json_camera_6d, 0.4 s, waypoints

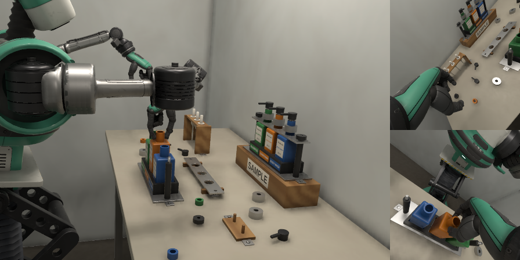R -108 16 1186, -5 96 26, -96 3 -29, 13, tips 15 27 124, 16 66 125, 7 45 65, -10 41 58, -22 41 52. L -212 -169 1513, -7 96 27, -100 -8 1, 28, tips 15 -18 124, 15 -77 125, 7 -44 74, -10 -40 66, -21 -39 60. Base. Camera 1293, 6 -96 -27
{"right": {"position": [-0.108, 0.016, 1.186], "rotation": [0.283, 0.262, -0.923, -0.958, 0.030, -0.285], "gripper": 0.013, "thumb": [0.015, 0.027, 0.124], "index": [0.016, 0.066, 0.125], "middle": [0.007, 0.045, 0.065], "ring": [-0.010, 0.041, 0.058], "little": [-0.022, 0.041, 0.052]}, "left": {"position": [-0.212, -0.169, 1.513], "rotation": [-0.027, 0.265, -0.964, -0.997, -0.077, 0.007], "gripper": 0.028, "thumb": [0.015, -0.018, 0.124], "index": [0.015, -0.077, 0.125], "middle": [0.007, -0.044, 0.074], "ring": [-0.010, -0.040, 0.066], "little": [-0.021, -0.039, 0.060]}, "base": [0.000, 0.000, 0.000]}

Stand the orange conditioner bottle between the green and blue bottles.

{"right": {"position": [-0.107, 0.019, 1.184], "rotation": [0.282, 0.279, -0.918, -0.958, 0.029, -0.285], "gripper": 0.000, "thumb": [0.015, 0.032, 0.123], "index": [0.016, 0.060, 0.124], "middle": [0.007, 0.045, 0.064], "ring": [-0.011, 0.041, 0.058], "little": [-0.021, 0.040, 0.053]}, "left": {"position": [-0.213, -0.169, 1.513], "rotation": [-0.030, 0.268, -0.963, -0.997, -0.079, 0.009], "gripper": 0.028, "thumb": [0.015, -0.017, 0.124], "index": [0.015, -0.077, 0.125], "middle": [0.007, -0.044, 0.074], "ring": [-0.010, -0.040, 0.066], "little": [-0.021, -0.039, 0.060]}, "base": [0.000, 0.000, 0.000]}
